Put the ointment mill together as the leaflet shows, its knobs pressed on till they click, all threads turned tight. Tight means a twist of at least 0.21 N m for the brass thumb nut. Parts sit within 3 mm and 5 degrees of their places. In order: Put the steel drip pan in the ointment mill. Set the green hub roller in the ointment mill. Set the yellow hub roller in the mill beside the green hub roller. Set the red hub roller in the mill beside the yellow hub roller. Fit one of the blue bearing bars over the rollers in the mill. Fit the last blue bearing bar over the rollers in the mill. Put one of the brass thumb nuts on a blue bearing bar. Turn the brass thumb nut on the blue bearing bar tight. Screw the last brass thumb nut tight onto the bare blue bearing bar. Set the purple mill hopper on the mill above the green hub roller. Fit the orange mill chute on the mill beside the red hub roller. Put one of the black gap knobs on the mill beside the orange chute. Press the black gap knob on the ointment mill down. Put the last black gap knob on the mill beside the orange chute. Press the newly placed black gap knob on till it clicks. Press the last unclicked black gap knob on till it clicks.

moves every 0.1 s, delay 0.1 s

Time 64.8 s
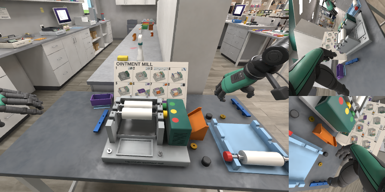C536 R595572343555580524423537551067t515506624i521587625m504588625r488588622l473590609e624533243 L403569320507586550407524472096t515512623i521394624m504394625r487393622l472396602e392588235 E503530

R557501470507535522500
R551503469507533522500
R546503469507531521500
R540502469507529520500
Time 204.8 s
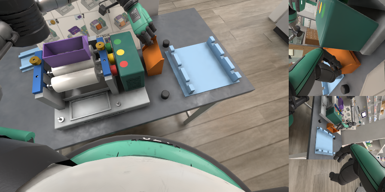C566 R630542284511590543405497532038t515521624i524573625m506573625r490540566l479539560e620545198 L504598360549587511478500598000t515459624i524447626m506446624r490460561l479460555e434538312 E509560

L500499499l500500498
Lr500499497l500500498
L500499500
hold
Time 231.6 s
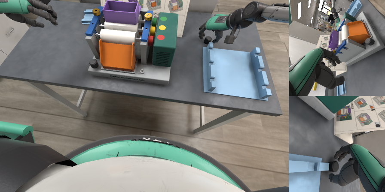C566 R577614376520595524423501564046t515517624i524577625m506577625r490540566l479539560e602530278 L414570353515586548403523488038t515479624i524427626m506426626r490460566l479461559e372526248 E509560

hold
Rt500503500i500498500m500497500
Rt500505500i500495500m500495500
Rt500505500
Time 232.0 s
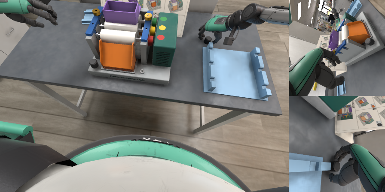C566 R577614376520595524423500564041t515519624i524576625m506574625r490540566l479539560e602530278 L414570353515586548403523488038t515479624i524427626m506426626r490460566l479461559e372526248 E509560

Rt500504500i500495500m500495500
Rt500504500i500496500m500495500
Rt500504500i500496500m500495500
Rt500504500i500496500m500495500
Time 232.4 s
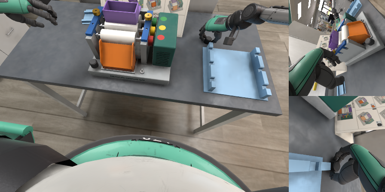C566 R577614376520595524423500564031t515524624i524570625m506568625r490540566l479539560e602530278 L414570353515586548403523488038t515479624i524427626m506426626r490460566l479461559e372526248 E509560

Rt500504500i500496500m500495500
Rt500499500i500496500m501500500
Rt500499500i500495500m500501500
Rt500505499i500499500m500497499
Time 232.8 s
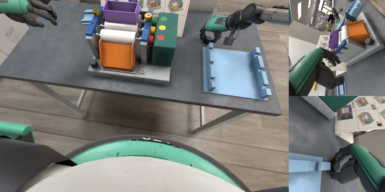C566 R577614376520595524423500564028t515523625i524566626m507567625r490540566l479539560e602530278 L414570353515586548403523488038t515479624i524427626m506426626r490460566l479461559e372526248 E509560

Rt501515497i499496499m499493498r500501498l500500498
Rt502523493i499493497m500489496r500500497l501500497
Rt502521494i499492497r500500497
Ri499490497r500500497l501501497
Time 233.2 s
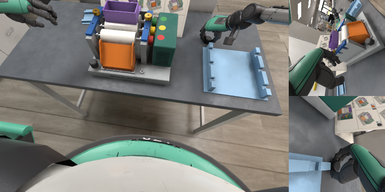C566 R577614376520595524423500564024t516528624i524566625m507565625r490540564l479539557e602530278 L414570353515586548403523488038t515479624i524427626m506426626r490460566l479461559e372526248 E509560

Rm499489496r500500497
Rt501519494r500500497l500500498
Rt501520494i498489497r500500497l500500498
Rm500489496l500500498
R500497500t501521494r500501497l500501498
R500485500m500488496l500501498
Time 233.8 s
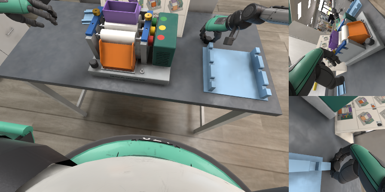C566 R577614376520595524423500564023t516527624i524566625m506565625r490540559l479540553e602530278 L414570353515586548403523488038t515479624i524427626m506426626r490460566l479461559e372526248 E509560

R498471499m499488495r500501498
R489460493500495500500
R478456485500490500500t501522493r500501499l500501499e510474490
R468458479499485500500e509476489
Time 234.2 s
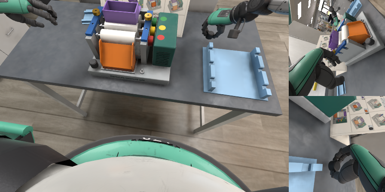C566 R574602375519595525420500560023t515527624i523566625m505565625r490541557l478541552e605522275 L414570353515586548403523488038t515479624i524427626m506426626r490460566l479461559e372526248 E509560

R462462476499482500500e507480490
R459466474499481500500r499501499
R459466474499480500500
R459466474499480500500
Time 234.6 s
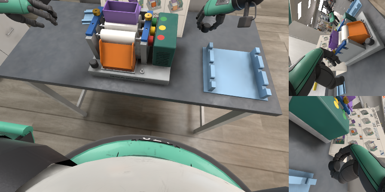C566 R559587365513595529408501539023t515527624i523566625m505565625r490542556l478542551e608515271 L414570354515586548403523488038t515479624i524427626m506426626r490460566l479461559e372526248 E509560

R458467473499480501500
R456471472500479501500e498490500
R454477471500478500500e494491504
R452485470499477500500e491495508
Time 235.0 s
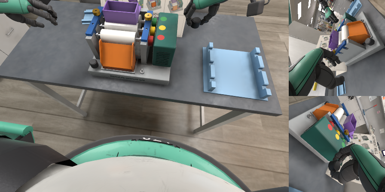C566 R541574355504595532401501511023t515527624i523566625m505565625r489542556l478542551e607511271 L414570354515586548403523488038t515479624i524427626m506426626r490460566l479461559e372526248 E509560

R451492469499476500500e488499513
R451497469499476500500
R450498469499476500500
R450499469499477500500
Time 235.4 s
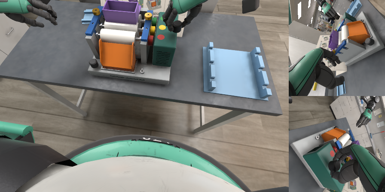C566 R521571342494595531402501478023t515527624i523566625m505565625r489542556l478542551e602511276 L414570353515586548403523488038t515479624i524427626m506426626r490460566l479461559e372526248 E509560

R451503469500477500500e476504520
R455514472500478500500e476507519
R461526476500481500500e477514518
R475541485499488501500e483521514
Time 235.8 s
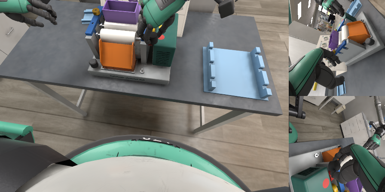C566 R502574330485595527414501449023t515527624i523566625m505565625r489542556l478542551e592514284 L414570353515586548403523488038t515479624i524427626m506426626r490460566l479461559e372526248 E509560

R489549493500495501500e490523509
R499547498500499500500e495522505
R501535500e497518503
R501518500e499509501
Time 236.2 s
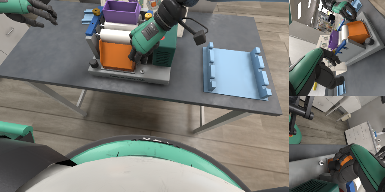C566 R497592327483595525418501442023t515527624i523566625m505565625r489542556l478542551e589523287 L414570353515586548403523488038t515479624i524427626m506426626r490460566l479461559e372526248 E509560

hold
R500499500
hold
R500500499t500521493r500501500
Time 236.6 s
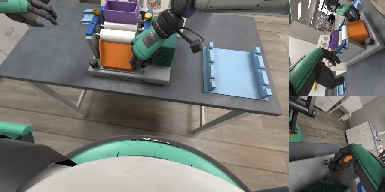C566 R497595327483595526418501442023t515527624i523566625m505565625r489542556l478542551e589523287 L414570353515586548403523488038t515479624i524427626m506426626r490460566l479461559e372526248 E509560

R499501495496499501500
R499501491493499502500
R499501493495499502500
hold
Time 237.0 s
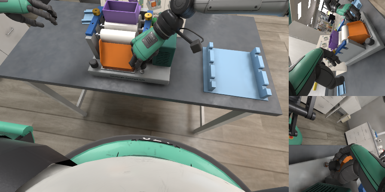C566 R496596325481596520419496442023t514527624i523566625m505565625r490543556l478542551e589526287 L414570353515586548403523488038t515479624i524427626m506426626r490460566l479461559e372526248 E509560

hold
R500499499
R500500499
R499502499499500500500
R499504499
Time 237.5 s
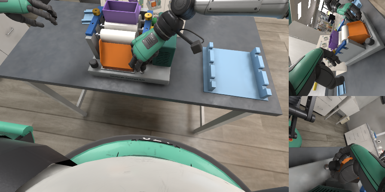C566 R496596324480596520419495441023t514527624i523566625m505565625r490543556l478542551e589526287 L414570353515586548403523488038t515479624i524427626m506426626r490460566l479461559e372526248 E509560

R499506499
R500507500
R501507500
R501506500
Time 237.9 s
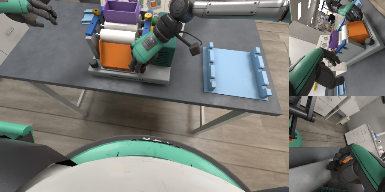C566 R496598324480596519419495441023t514527624i523566625m505565625r490543556l478542551e589528287 L414570353515586548403523488038t515479624i524427626m506426626r490460566l479461559e372526248 E509560

hold
hold
hold
R500503499
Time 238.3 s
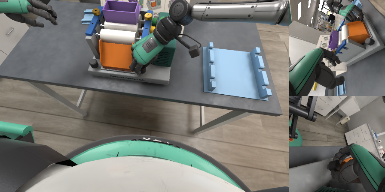C566 R496600324480596519419495441023t514527624i523566625m505565625r490543556l478542551e589528287 L414570353515586548403523488038t515479624i524427626m506426626r490460566l479461559e372526248 E509560

R500505499t502516496i499492498m500491497
Rt501505499i500497499m500497499
Rt500499500i500501500m500501500
Ri500502500m500501500
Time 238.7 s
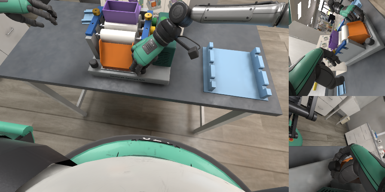C566 R496601324480596519419495441025t514526624i524566625m505565625r490543556l478542551e588529287 L414570353515586548403523488038t515479624i524427626m506426626r490460566l479461559e372526248 E509560

Rt500500499m500501500
hold
Rt500499500i500502500m500502500
Rt500498500i500502500m500503499
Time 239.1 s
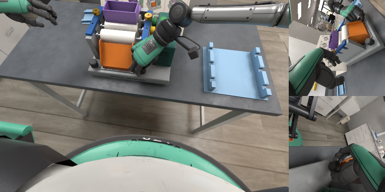C566 R496601324480596519419495441028t513524623i524567625m505567626r490543556l478542551e588529287 L414570353515586548403523488038t515479624i524427626m506426626r490460566l479461559e372526248 E509560

R500498500t500497500i500502500
R500492500t500499500m500502500e499492501
R500485500t501499500i500502500m500503500r500499501l500499501
R497483498i500502500r500500503
